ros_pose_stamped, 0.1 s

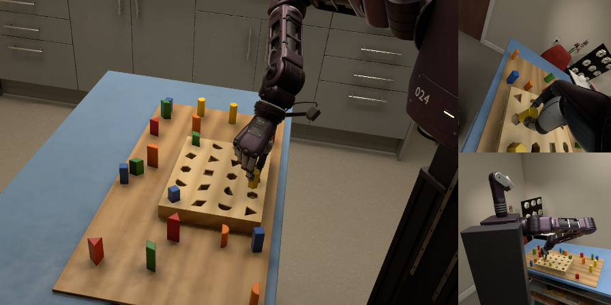R 324 -191 100, 0 0 -100, 82 57 0, 8, tips 13 24 104, 13 51 105, 6 38 53, -8 35 48, -18 35 43. Base. Camera 676 475 675, -33 -75 -58, -93 35 8
pose: {position: {x: 0.3244, y: -0.1912, z: 0.0997}, orientation: {x: -0.466, y: -0.885, z: -0.002, w: 0.001}}
gripper: {position: 0.0080}
thumb: {thumb_x: 0.0126, thumb_y: 0.0237, thumb_z: 0.1045}
index: {index_x: 0.0130, index_y: 0.0509, index_z: 0.1051}
middle: {middle_x: 0.0057, middle_y: 0.0378, middle_z: 0.0529}
ring: {ring_x: -0.0082, ring_y: 0.0354, ring_z: 0.0475}
little: {little_x: -0.0183, little_y: 0.0352, little_z: 0.0430}
base: {forward: 0.0000, left: 0.0000, turn_left: 0.000}

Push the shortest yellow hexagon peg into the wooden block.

pose: {position: {x: 0.3234, y: -0.1874, z: 0.0864}, orientation: {x: -0.464, y: -0.886, z: -0.003, w: 0.001}}
gripper: {position: 0.0000}
thumb: {thumb_x: 0.0136, thumb_y: 0.0352, thumb_z: 0.1013}
index: {index_x: 0.0149, index_y: 0.0399, index_z: 0.1015}
middle: {middle_x: 0.0057, middle_y: 0.0373, middle_z: 0.0536}
ring: {ring_x: -0.0083, ring_y: 0.0355, ring_z: 0.0473}
little: {little_x: -0.0181, little_y: 0.0352, little_z: 0.0431}
